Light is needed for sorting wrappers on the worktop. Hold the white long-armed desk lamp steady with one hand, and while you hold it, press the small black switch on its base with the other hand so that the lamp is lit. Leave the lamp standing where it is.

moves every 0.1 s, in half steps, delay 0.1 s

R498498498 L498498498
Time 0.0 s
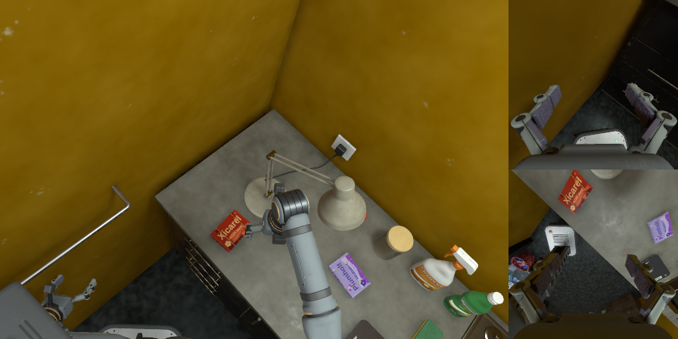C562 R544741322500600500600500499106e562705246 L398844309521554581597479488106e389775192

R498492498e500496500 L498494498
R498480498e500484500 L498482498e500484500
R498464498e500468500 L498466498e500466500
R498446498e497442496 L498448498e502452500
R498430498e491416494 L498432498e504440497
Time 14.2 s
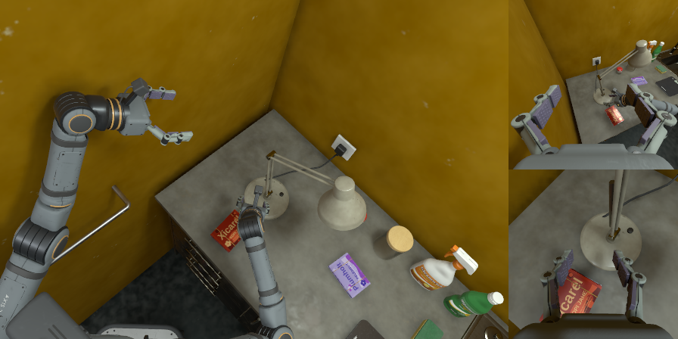C562 R541801370514574565598500479070e555788261 L483684373583542537540500409106e409722308

R499518496e497532507 L495520495e498514492
Le499506496
R497502496
hold
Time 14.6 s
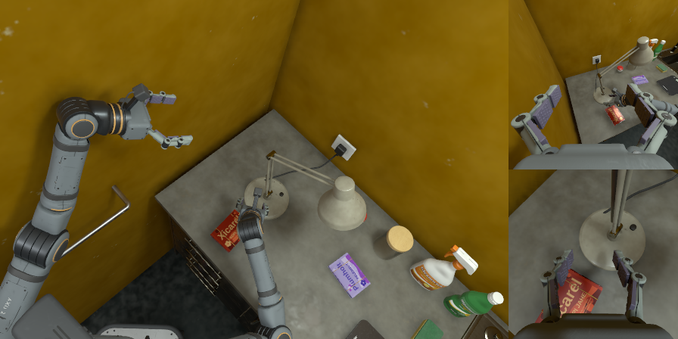C562 R541804370514574565598500479070e555794262 L483688373583542537540500409106e409726307

hold
hold
hold
R510500500500492500500
R523502503498484500500
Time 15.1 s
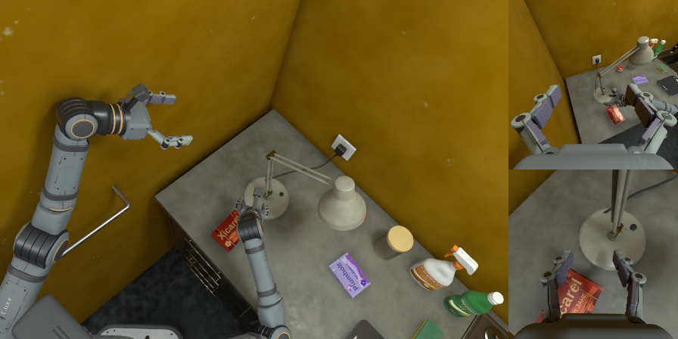C562 R541804370513574565598500480070e555794262 L483688373583542537540500409106e409726307

R541504510496472501500
R552506514496464501500
R557506517496458501500
R557506519496454501500
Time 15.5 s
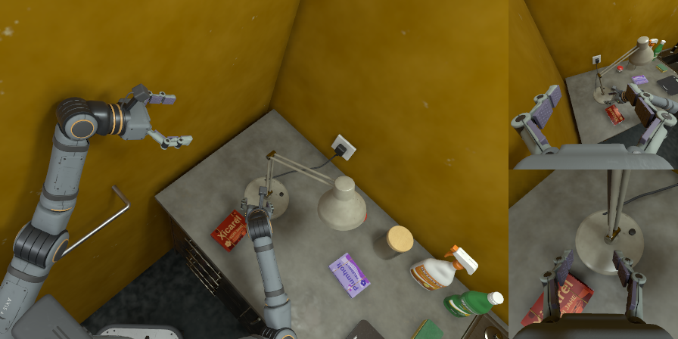C562 R545805372506576565600500491070e558788260 L483688373583542537540500409106e409726307

R551506520496454499500
R545506521496452499500
R535508521496452499500
R527510521496450499500
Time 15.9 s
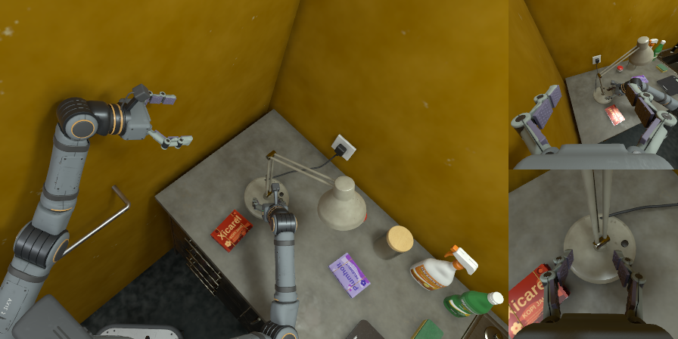C562 R555807376488578562598501519070e556790265 L483688373583542537540500409106e409726307

R517510521495450497500
R510510520495450497500
R501510522495450495500
R494510522495452495491
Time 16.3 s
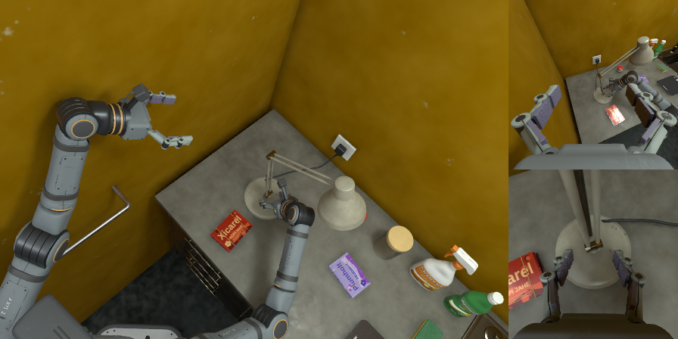C562 R559808380473580554590501544070e549792278 L483688373583542537540500409106e409726307

R488510521497456495500
R483508518497460495485
R482506514497466496500
R484504510497474496500
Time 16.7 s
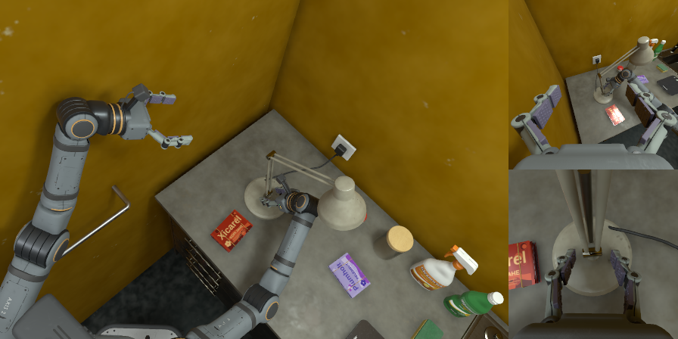C562 R558810383462581545577500564055e543789290 L483688374583542537541500409106e409726307

R487502505499484496500
hold
hold
R497496496500500500460
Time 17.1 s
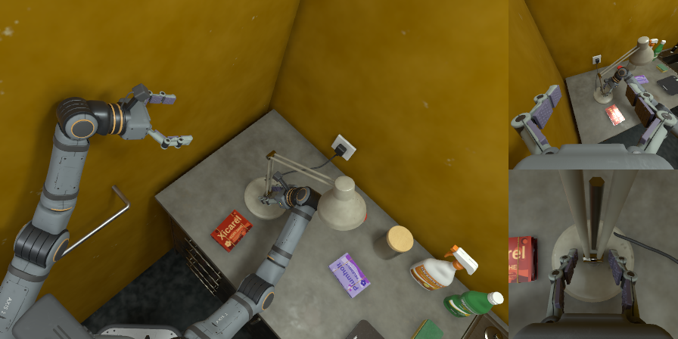C562 R556811384459582540570500571055e541787293 L483688374583542537540500409106e409726307

R497496496500500500460
R497496496500500500460
hold
R498496498500500500460
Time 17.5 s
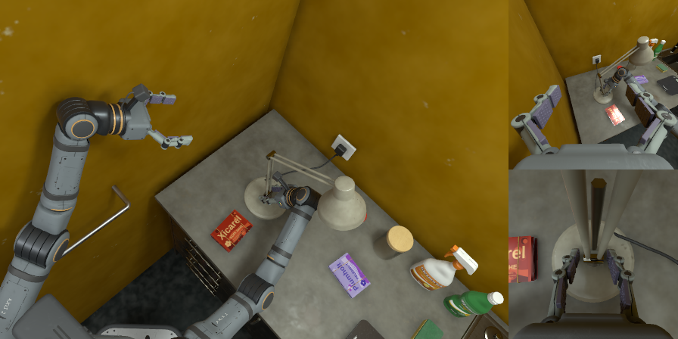C562 R556811384459582540570500571037e541787293 L483688373583542537540500409106e409726307

R497498496500500500463
R497498496
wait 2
R494494499500508500500
R490492500500516500500
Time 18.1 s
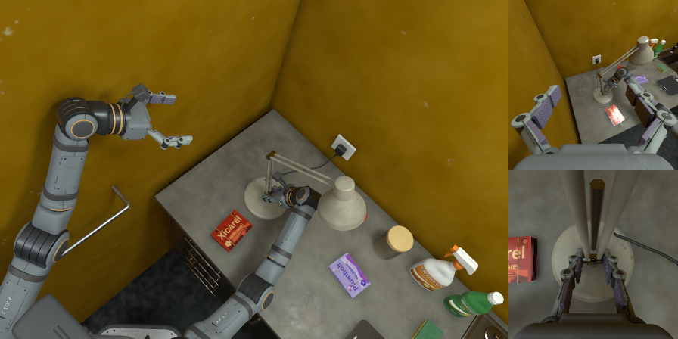C562 R556811384460582540570500571031e541787293 L483688373583542537540500409106e409726307

R484492503500528500500
R477492507500538500500
R471492510500546500500
R466492511502550502500 L493498495
